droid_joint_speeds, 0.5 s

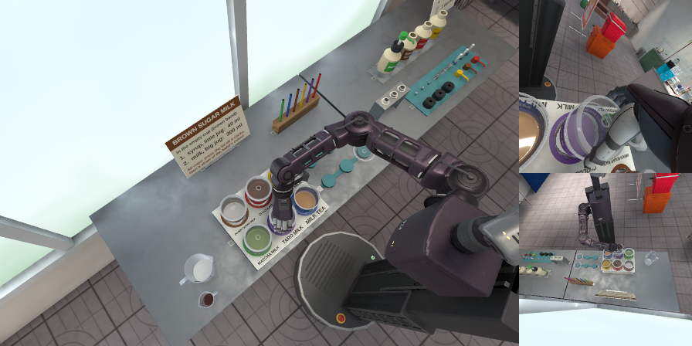R joints 78 14 -94 81 114 -65 -71, 420 86 182, 0 0 -100, -63 78 0, 81, tips 8 -15 101, 20 91 102, 1 92 102, -14 87 100, -24 95 80. Torso joints 742. Base. Camera 362 353 1186, 20 -32 -93, -82 -57 2

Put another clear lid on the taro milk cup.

[-0.10, -0.01, -0.03, -0.09, -0.04, 0.00, -0.08, 0.02, 0.000, 0.000, 0.000, 0.000, 0.000, 0.000, 0.000, 0.000, 0.000, 0.000, 0.000, 0.000, 0.000, 0.000, 0.000, 0.000, 0.000, 0.000, 0.000]
